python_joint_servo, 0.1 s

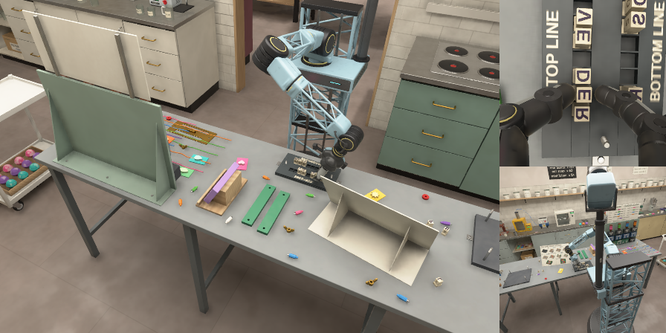R joints 9 74 60 103 -77 82 -95, 598 242 42, -6 -40 -91, -100 1 6, 21, tips 0 -20 174, 30 108 169, 0 24 178, -30 107 170. Torso joints 634. Base. Camera 1829 562 1192, -66 -36 -66, -47 88 -1
arm.servo_j([0.156, 1.290, 1.049, 1.791, -1.342, 1.431, -1.655])
arm.gripper.move(0.021)
arm.move_thumb(0.000, -0.020, 0.174)
arm.move_index(0.030, 0.108, 0.169)
arm.move_middle(0.000, 0.024, 0.178)
arm.move_ring(-0.030, 0.107, 0.170)
torso.move(0.634)
base.move(0.000, 0.000, 0.000)

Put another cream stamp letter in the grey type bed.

arm.servo_j([0.156, 1.293, 1.047, 1.787, -1.343, 1.429, -1.658])
arm.gripper.move(0.034)
arm.move_thumb(0.000, -0.034, 0.177)
arm.move_index(0.030, 0.122, 0.160)
arm.move_middle(0.000, 0.025, 0.178)
arm.move_ring(-0.030, 0.121, 0.160)
